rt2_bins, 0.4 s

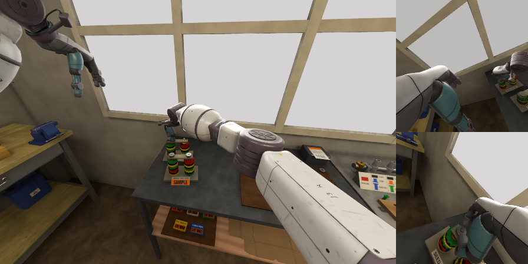R 912 260 149, 0 0 -100, 83 55 0, 12, tips 24 35 133, 27 81 135, 9 55 88. L 669 461 530, 0 0 -100, -99 -17 0, 119, tips 22 14 152, 30 -130 154, 6 -130 154. Base. Camera 172 9 662, 85 9 -52, 10 -99 0

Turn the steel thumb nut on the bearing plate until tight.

0 128 128 128 128 128 128 235 114 131 128 139 123 128 128 128 128 128 128 128 128 128 128 0 128 128 128 128 128 128 128 128 128 128 128 128
